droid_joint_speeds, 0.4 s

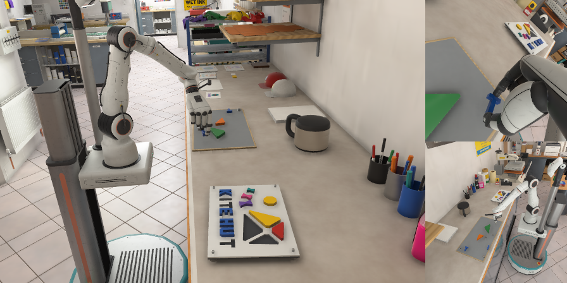R joints -43 9 119 -60 84 106, 450 187 76, 0 2 -100, 34 -94 -1, 24, tips 21 35 177, 21 97 178, 9 64 89, -14 61 80, -31 59 72. Torso joints 530. Base. Camera 378 -1397 764, 6 90 -43, 100 -9 -4

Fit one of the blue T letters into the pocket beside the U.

[0.62, -0.57, 0.66, -0.15, -0.74, -0.35, 0.94, 0.000, 0.000, 0.000, 0.000, 0.000, 0.000, 0.000, 0.000, 0.000, 0.000, 0.000, 0.000, 0.000, 0.000, 0.000, 0.000, 0.000, 0.000, 0.000]
